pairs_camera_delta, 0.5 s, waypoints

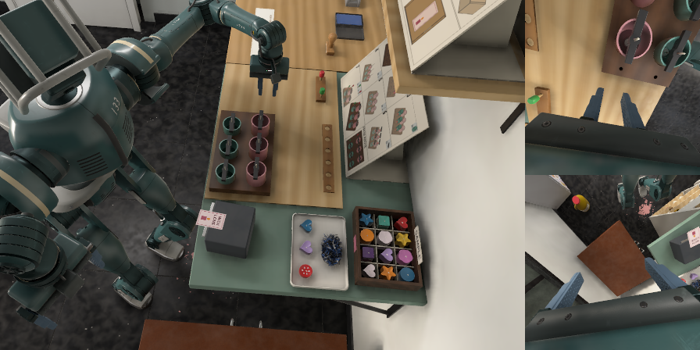R -328 202 704, -4 54 84, 48 -73 49, 110. L 15 -259 1251, -5 54 84, -100 -8 -1, 32. Base. Camera 1031, 4 -54 -84

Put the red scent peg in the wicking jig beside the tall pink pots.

R: position x=+0 y=+0 z=+0 | L: position x=+152 y=-89 z=+85 rotation rx=+0.3 ry=+0.3 rz=-0.2 | base forward=+0 left=+0 turn_left=+0.0
